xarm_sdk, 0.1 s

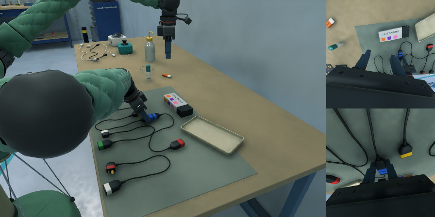R 689 -97 23, 41 8 -91, -19 98 0, 29. L 828 51 239, -2 0 -100, -21 -98 0, 56. Camera 575 -846 532, 21 82 -53, 97 -25 -1
right.set_servo_cartesian([689.1, -96.9, 22.8, 179.9, 25.0, -169.2])
right.set_gripper_position(223)
left.set_servo_cartesian([827.6, 50.5, 238.6, 180.0, 1.3, -12.1])
left.set_gripper_position(433)

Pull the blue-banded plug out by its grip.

right.set_servo_cartesian([689.4, -96.3, 59.2, 179.9, 25.0, -169.2])
right.set_gripper_position(0)
left.set_servo_cartesian([815.1, 23.5, 233.9, 180.0, 5.9, -6.6])
left.set_gripper_position(410)
